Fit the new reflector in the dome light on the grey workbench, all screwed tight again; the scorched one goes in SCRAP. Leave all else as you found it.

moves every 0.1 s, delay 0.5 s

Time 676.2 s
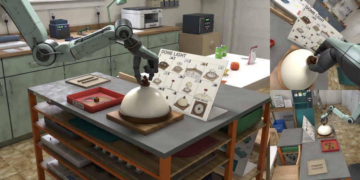C518 R511598599500600499572501569025t520526649i520587650m508553589r487548580e410563583

R500499501500462501500t500504500i500498500m500500501r500500501
R500499501500465501500t500505501i500496501r500500501
R500499501500467501500t499506501i500494501r500500501
R499499500500472501500t500509500i501490500
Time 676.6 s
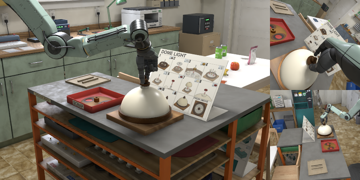C518 R511598599501600500513500599022t520528649i520586649m508553589r487548580e425553579

R499498501500485500500t500505500i501494500
R500499501500495500500t500499500i501494500
Rt500505498i500496499m500500499
R500499501499505500500t500511497i501492498m500500496r500500497
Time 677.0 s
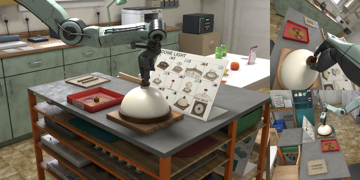C518 R511598599500600500465500594014t520534649i520582650m508552590r487548580e441538580

R500500501499518500500t501516495i502488496r500500496
R500500500500529500500t501516496m500500496
R500499499501534500500t501516496m500500496r500500496
R500500500500536499500i501488496m500500496
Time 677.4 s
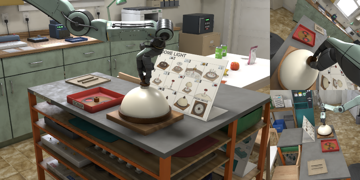C518 R511597599500600501452499588011t520535649i521576651m508553590r487548580e445533581

R500500500500537499500t502515496m500500496r500500497
R500500500500539500500m500500496r500501497
R500500500500540500500
R500500500500539499500m500500496r500501497
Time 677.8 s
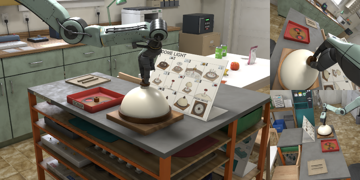C518 R511598599499600500496500600008t519537649i521576650m508553584r487548575e435544579

R500500500500538499500
R500500500500537500500m500501497r500501497
R500500500500536500500
R500500500500535499500
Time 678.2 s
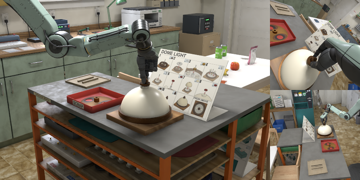C518 R511598599499600500547501588009t519537649i521576650m508553580r487549572e418558580

R500500500499534499500r500502499
R500500500499533500500
R500500499499533500500
R500500499500533500500
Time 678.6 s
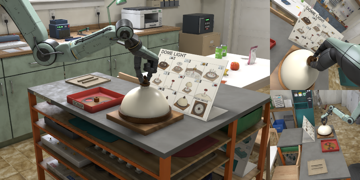C518 R511598599499600501591500542009t519537649i521576650m509554576r487550568e405565585

R500499500500533500500
R500499499499534500500
R500500499499534500500
R500500500499535501500
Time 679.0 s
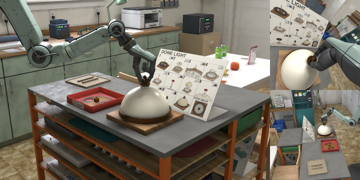C518 R511598599500600500600500491009t519537649i521576650m509554576r487552567e399568590

R500499499499537501500
R500500499500538500500
R500500499500540500500
R500499499500541501500
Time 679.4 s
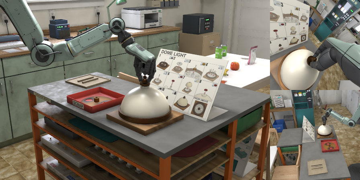C518 R511598599500600501581500442009t520537649i521575650m509554576r487552567e402566595

R500499499499532501500t501507498i501494498
R500500499499516501500t500501500i500500501
R499499499500505501500t501500500i500501500
R499499499t501500500i500501500
